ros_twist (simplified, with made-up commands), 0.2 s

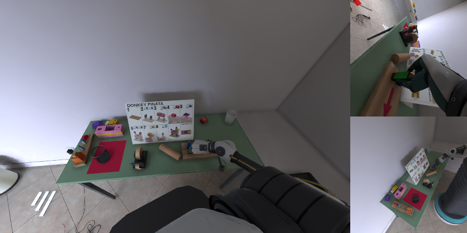R 346 -293 88, 54 -1 -84, 31 93 20, 10, tips 15 28 124, 16 62 125, 7 45 62, -10 43 56, -22 42 51. Base. Head -25 46. Camera 63 -39 769, 63 -29 -72, -42 -91 0

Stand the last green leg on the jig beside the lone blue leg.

twist: {linear: {x: -0.019, y: -0.008, z: -0.008}, angular: {x: -0.03, y: 0.02, z: 0.00}}
gripper: {position: 0.000}
thumb: {thumb_x: 0.000, thumb_y: 0.000, thumb_z: 0.000}
index: {index_x: 0.000, index_y: 0.000, index_z: 0.000}
middle: {middle_x: 0.000, middle_y: 0.000, middle_z: 0.000}
ring: {ring_x: 0.000, ring_y: 0.000, ring_z: 0.000}
little: {little_x: 0.000, little_y: 0.000, little_z: 0.000}
cmd_vel: {linear: {x: 0.000, y: 0.000}, angular: {z: 0.00}}
head: {pan: 0.00, tilt: 0.00}
